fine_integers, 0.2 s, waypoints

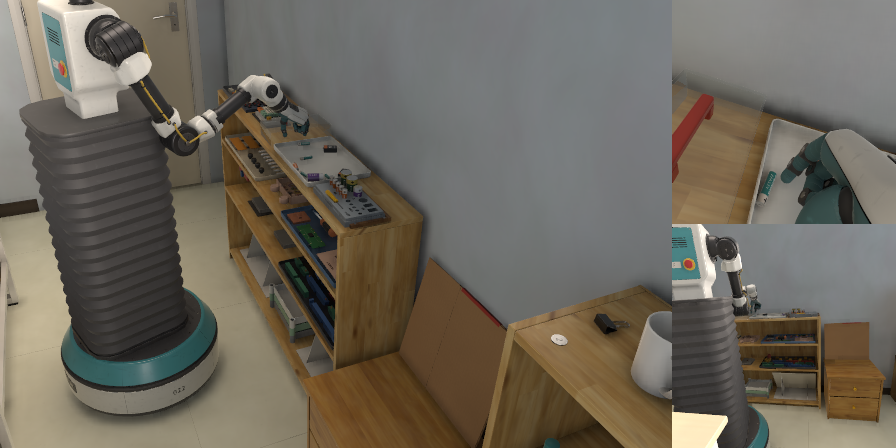R 556 -236 928, 14 26 -95, 89 -46 0, 34, tips 15 13 125, 15 80 126, 7 43 74, -10 41 66, -21 39 60. Base. Camera -645 -1822 1723, 57 65 -50, 76 -65 3
55572,-23588,92793,-25317,-15309,-3824,3367,1518,1317,12459,1507,8023,12589,662,4346,7413,-972,4052,6568,-2126,3915,5984,0,0,0

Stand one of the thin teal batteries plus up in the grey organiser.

55832,-23285,92593,-25313,-15309,-3758,3256,1527,1326,12461,1525,8061,12608,660,4344,7420,-973,4050,6573,-2102,3918,5995,0,0,0
